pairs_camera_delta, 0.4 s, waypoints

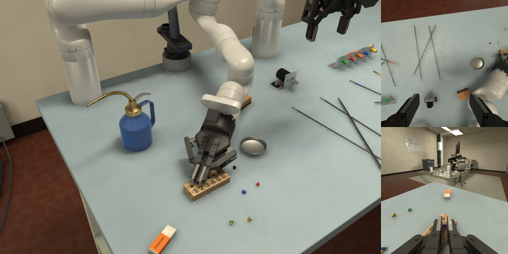R 22 99 745, -36 80 -49, -93 -24 28, 9. L 310 -216 773, 0 78 62, -90 27 -34, 85. Camera 577, 0 -78 -62

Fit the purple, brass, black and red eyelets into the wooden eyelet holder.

R: position x=+0 y=+0 z=+0 grip=+15 | L: position x=+0 y=+0 z=+0
